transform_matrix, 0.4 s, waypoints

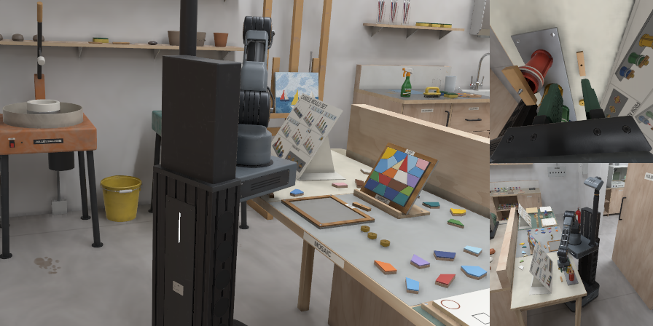R 425 307 977, -1 0 -100, 93 -36 -1, 32. Base. Camera -1174 -1083 1426, 72 64 -27, 67 -74 5
matrix: 0.364 0.931 -0.011 0.425 0.932 -0.364 -0.001 0.307 -0.005 -0.010 -1.000 0.977; gripper: 0.032
base: 0.000 0.000 0.000

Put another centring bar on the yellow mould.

matrix: 0.348 0.938 -0.009 0.441 0.938 -0.348 -0.003 0.287 -0.006 -0.008 -1.000 0.892
